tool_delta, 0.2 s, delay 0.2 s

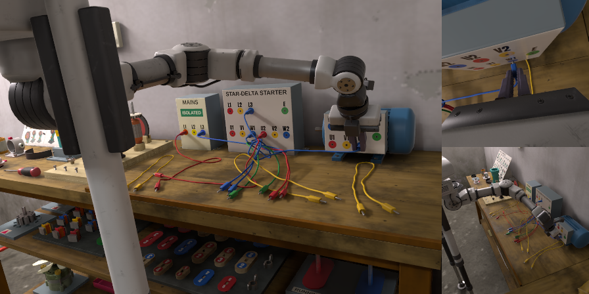R 326 280 904, 25 86 44, 86 1 -51, 10. Base. Camera 343, -3 26 96, 99 11 0

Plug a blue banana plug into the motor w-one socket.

R514500510500502500490 B500500500
